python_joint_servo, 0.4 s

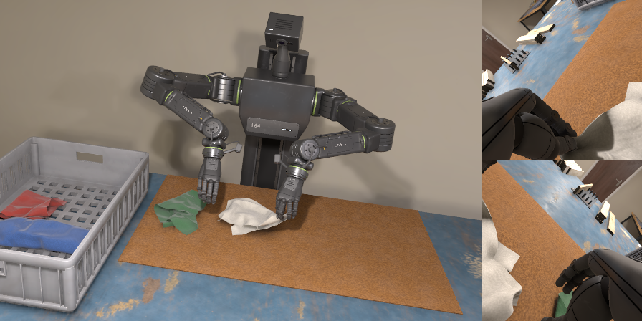R joints 108 43 -116 108 62 -57 72, 564 -146 83, 1 0 -100, 100 9 1, 38, tips 13 14 105, 17 64 105, 3 64 106, -10 65 102, -23 67 92. L joints 91 31 -95 90 63 -60 50, 613 66 83, 0 0 -100, -95 30 0, 0, tips 15 -34 105, 20 -41 105, 7 -43 108, -11 -38 102, -23 -40 92. Torso joints 619. Base. Camera 1860 22 807, -91 -7 -41, -12 99 10
right.servo_j([1.885, 0.748, -2.017, 1.892, 1.074, -0.990, 1.262])
right.gripper.move(0.038)
right.move_thumb(0.013, 0.014, 0.105)
right.move_index(0.017, 0.064, 0.105)
right.move_middle(0.003, 0.064, 0.106)
right.move_ring(-0.010, 0.065, 0.102)
right.move_little(-0.023, 0.067, 0.092)
left.servo_j([1.596, 0.539, -1.651, 1.578, 1.106, -1.046, 0.878])
left.gripper.move(0.000)
left.move_thumb(0.015, -0.034, 0.105)
left.move_index(0.020, -0.041, 0.105)
left.move_middle(0.007, -0.043, 0.108)
left.move_ring(-0.011, -0.038, 0.102)
left.move_little(-0.023, -0.040, 0.092)
torso.move(0.619)
base.move(0.000, 0.000, 0.000)

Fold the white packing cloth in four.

right.servo_j([1.890, 0.790, -1.998, 1.905, 1.116, -0.952, 1.235])
right.gripper.move(0.048)
right.move_thumb(0.013, 0.009, 0.105)
right.move_index(0.017, 0.069, 0.105)
right.move_middle(0.003, 0.069, 0.106)
right.move_ring(-0.010, 0.070, 0.102)
right.move_little(-0.023, 0.072, 0.092)
left.servo_j([1.616, 0.560, -1.638, 1.622, 1.095, -1.060, 0.900])
left.move_thumb(0.016, -0.058, 0.093)
left.move_index(0.016, -0.029, 0.100)
left.move_middle(0.004, -0.032, 0.102)
left.move_little(-0.023, -0.041, 0.092)
